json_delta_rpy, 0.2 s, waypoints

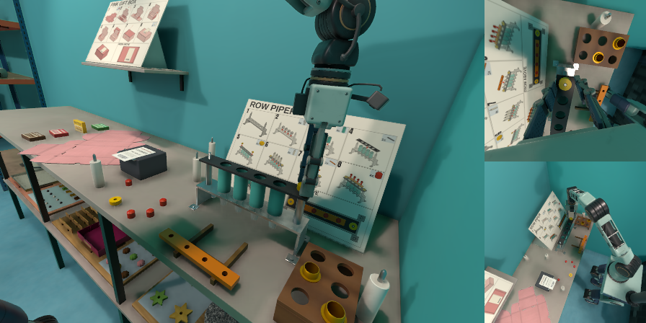R 495 -363 973, 0 0 -100, -92 -39 0, 45. Base. Camera 89 -453 1165, 79 48 -39, 54 -83 8

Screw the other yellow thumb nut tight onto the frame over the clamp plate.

{"arm": {"position": {"x": -3.3, "y": 9.8, "z": 25.6}, "rotation": {"roll": 0.0, "pitch": 0.0, "yaw": -0.7}}, "base": {"forward": 0.0, "left": 0.1, "turn_left": 0.0}}
